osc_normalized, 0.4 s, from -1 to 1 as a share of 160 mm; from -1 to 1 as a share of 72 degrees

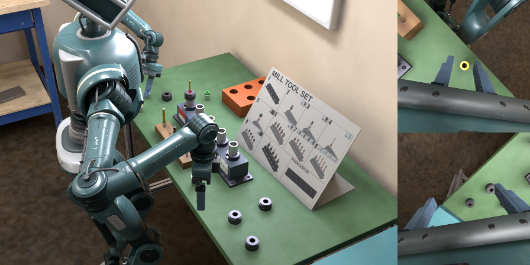R 261 -450 1030, 0 0 -100, 29 96 -1, 110. L 175 244 912, -33 -38 -86, -75 66 0, 38. Base. Camera 35 -1441 2014, 17 77 -61, 98 -21 0

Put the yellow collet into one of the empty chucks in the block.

[0.000, 0.000, 0.000, 0.000, 0.000, 0.000, -1.00, -0.043, 0.009, -0.060, -0.008, 0.008, -0.073, 0.32, 0.000, 0.000, 0.000]
